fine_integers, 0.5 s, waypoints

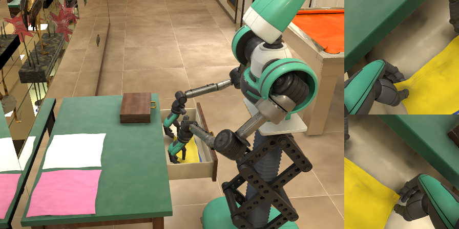R 364 -309 693, -34 3 -94, 94 10 -33, 11, tips 16 33 124, 20 59 125, 4 58 125, -12 59 122, -28 60 110. L 359 -108 694, -33 -4 -94, -94 11 33, 10, tips 16 -34 124, 21 -60 125, 4 -59 125, -13 -59 121, -27 -60 109. Base. Camera 529 1249 1806, -8 -84 -53, -100 9 0
36423,-30947,69278,-19150,-21082,2988,1084,1570,3255,12446,2033,5870,12496,416,5808,12515,-1235,5896,12161,-2764,5982,10952,35899,-10802,69404,19084,-21146,-2800,1043,1578,-3394,12421,2053,-6003,12459,430,-5871,12523,-1258,-5908,12139,-2733,-6012,10936,0,0,0

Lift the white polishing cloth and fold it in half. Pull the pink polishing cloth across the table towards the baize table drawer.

35711,-30999,74117,-19155,-21075,2989,2192,1499,2715,12450,2115,6657,12514,404,6690,12524,-1236,6659,12163,-2766,6900,10956,35273,-10710,74136,19096,-21143,-2801,2378,1503,-2623,12421,2071,-6682,12530,432,-6754,12522,-1259,-6790,12140,-2753,-7011,10930,2,1,0
